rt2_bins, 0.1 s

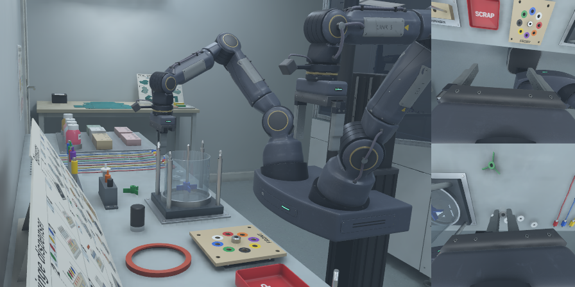R 460 -274 128, 0 0 -100, 9 -100 0, 16. L 307 342 282, 0 0 -100, 1 -100 0, 110. Base. Camera 838 1057 432, -39 -90 -19, -92 39 5

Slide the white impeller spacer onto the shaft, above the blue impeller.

0 127 144 138 128 128 128 255 128 128 128 128 128 128 0 128 128 128
